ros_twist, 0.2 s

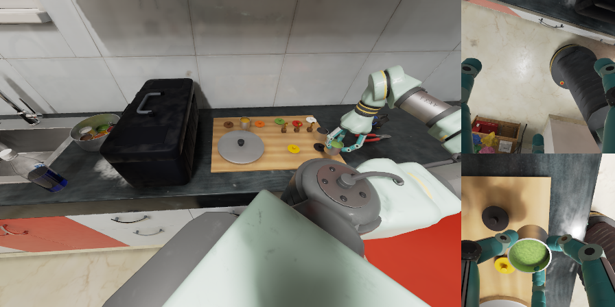R 45 -663 122, 0 0 -100, -26 97 0, 47, tips 0 -37 147, 18 10 147, -32 19 148. L 521 191 436, 0 0 -100, 0 -100 0, 142, tips 0 82 147, 71 -41 147, -71 -41 147. Base. Head -48 48. Camera 75 -61 548, 45 -50 -74, -74 -67 0

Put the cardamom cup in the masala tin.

right_twist: {linear: {x: 0.154, y: 0.144, z: 0.093}, angular: {x: 0.00, y: 0.00, z: 0.00}}
right_gripper: {position: 0.032}
right_thumb: {thumb_x: 0.000, thumb_y: 0.000, thumb_z: 0.000}
right_index: {index_x: 0.000, index_y: 0.000, index_z: 0.000}
right_middle: {middle_x: 0.000, middle_y: 0.000, middle_z: 0.000}
left_twist: {linear: {x: 0.000, y: 0.000, z: 0.000}, angular: {x: 0.00, y: 0.00, z: 0.00}}
left_gripper: {position: 0.142}
left_thumb: {thumb_x: 0.000, thumb_y: 0.000, thumb_z: 0.000}
left_index: {index_x: 0.000, index_y: 0.000, index_z: 0.000}
left_middle: {middle_x: 0.000, middle_y: 0.000, middle_z: 0.000}
cmd_vel: {linear: {x: 0.000, y: 0.000}, angular: {z: 0.00}}
head: {pan: 0.00, tilt: 0.00}
